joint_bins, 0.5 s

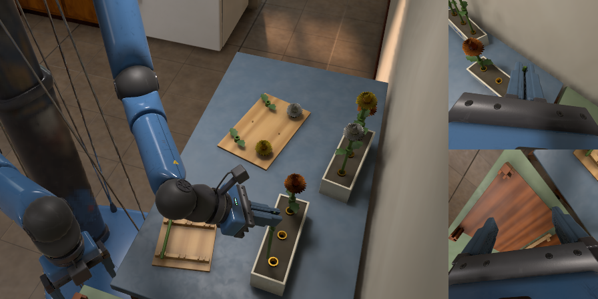R joints 0 0 112 0 -108 11, 441 -216 210, 7 0 -100, 20 98 1, 94. L joints -29 25 68 -59 -84 -98, 644 122 266, 53 68 -51, 78 -62 0, 7. Torso joints 845. Base. Camera 905 -324 1048, -44 50 -75, 75 66 0

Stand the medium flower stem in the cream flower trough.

128 128 128 128 128 128 255 132 129 122 128 135 130 0 128 128 128 128
